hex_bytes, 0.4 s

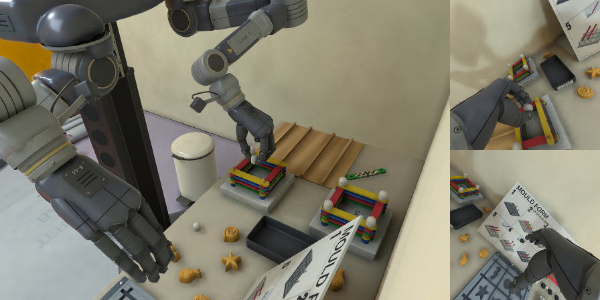R -153 344 279, 0 100 0, 90 0 -43, 96, tips 15 -12 123, 21 106 124, 4 106 125, -13 107 122, -28 104 102. L 40 479 631, 1 100 0, -88 1 48, 12, tips 15 -32 125, 24 -58 125, 7 -59 125, -10 -40 65, -21 -39 58. Base. Camera 1397, -4 58 81, 100 7 0

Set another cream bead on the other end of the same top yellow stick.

8048017FF800800800000800800800800800800800800800800800800800800800494632849800800800EAD800800800800800800800800800800800800800800800800800800
